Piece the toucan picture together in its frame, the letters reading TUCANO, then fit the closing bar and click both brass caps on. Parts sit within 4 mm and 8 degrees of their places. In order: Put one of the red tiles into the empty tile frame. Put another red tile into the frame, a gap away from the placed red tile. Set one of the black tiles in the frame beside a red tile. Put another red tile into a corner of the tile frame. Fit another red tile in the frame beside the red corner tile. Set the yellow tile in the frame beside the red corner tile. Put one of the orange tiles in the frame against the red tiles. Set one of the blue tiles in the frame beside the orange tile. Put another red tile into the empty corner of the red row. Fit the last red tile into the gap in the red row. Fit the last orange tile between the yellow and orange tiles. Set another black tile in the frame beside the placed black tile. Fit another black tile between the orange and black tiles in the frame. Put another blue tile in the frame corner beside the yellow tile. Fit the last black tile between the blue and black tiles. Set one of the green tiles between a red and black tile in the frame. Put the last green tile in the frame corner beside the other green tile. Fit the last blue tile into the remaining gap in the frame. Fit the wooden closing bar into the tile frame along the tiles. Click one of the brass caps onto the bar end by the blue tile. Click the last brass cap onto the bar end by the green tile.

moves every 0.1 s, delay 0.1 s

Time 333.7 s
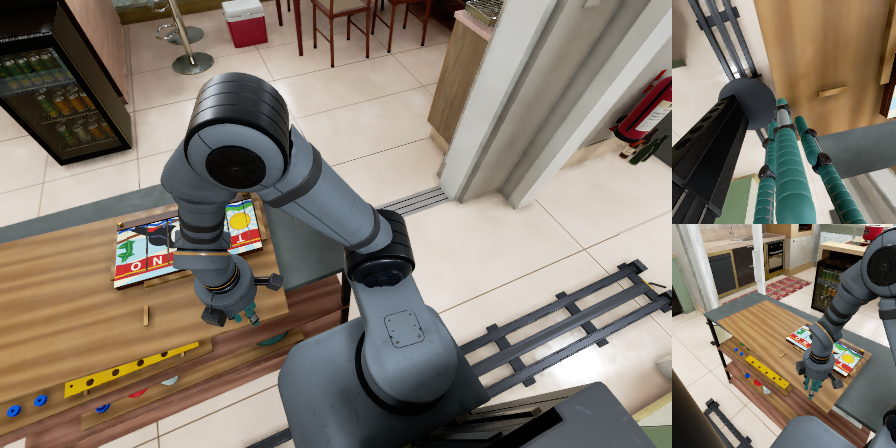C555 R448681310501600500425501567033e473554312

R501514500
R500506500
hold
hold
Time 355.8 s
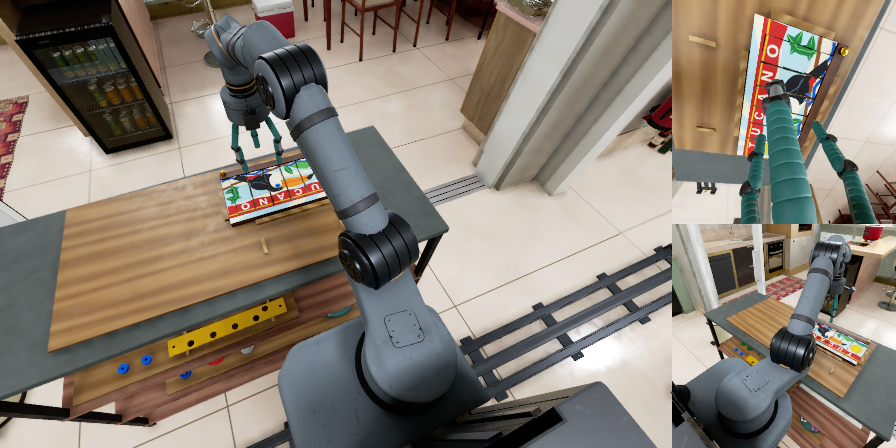C555 R447651408500600499402500521091e482568361

hold
hold
hold
hold
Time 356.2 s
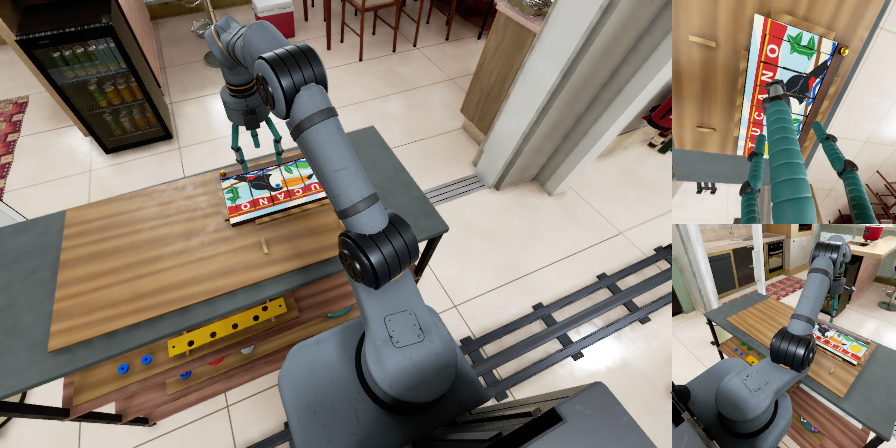C555 R447651408500600499402500521091e482568361

done
